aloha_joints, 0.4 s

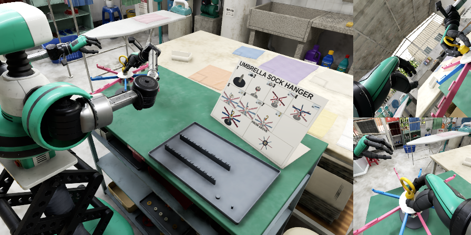R joints 88 9 -74 54 117 -61 0, 559 140 1008, -50 45 -74, 66 75 0, 21, tips 15 27 124, 24 63 125, 6 64 125, -10 41 59, -21 40 53. L joints 152 109 -147 120 153 -4 -94, 542 334 1073, 83 -18 -52, -42 41 -81, 18, tips 15 -30 125, 24 -63 125, 6 -63 125, -10 -40 66, -21 -39 60. Torso joints 237. Base. Camera -176 -811 1578, 61 50 -61, 63 -77 0
[2.658, 1.905, -2.557, 2.098, 2.678, -0.076, -1.636, 0.19, 0.015, -0.030, 0.125, 0.024, -0.063, 0.125, 0.006, -0.063, 0.125, -0.010, -0.040, 0.066, -0.021, -0.039, 0.060, 1.542, 0.150, -1.294, 0.943, 2.034, -1.062, 0.003, 0.22, 0.015, 0.027, 0.124, 0.024, 0.063, 0.125, 0.006, 0.064, 0.125, -0.010, 0.041, 0.059, -0.021, 0.040, 0.053, 0.237, 0.000, 0.000, 0.000]

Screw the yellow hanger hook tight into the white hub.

[2.665, 1.906, -2.566, 2.095, 2.679, -0.076, -1.639, 0.18, 0.015, -0.030, 0.125, 0.024, -0.063, 0.125, 0.006, -0.063, 0.125, -0.010, -0.040, 0.066, -0.021, -0.039, 0.059, 1.670, 0.381, -1.563, 1.430, 1.658, -0.632, 0.839, 0.07, 0.017, 0.047, 0.118, 0.023, 0.054, 0.122, 0.005, 0.053, 0.121, -0.010, 0.042, 0.057, -0.021, 0.041, 0.051, 0.237, 0.000, 0.000, 0.000]
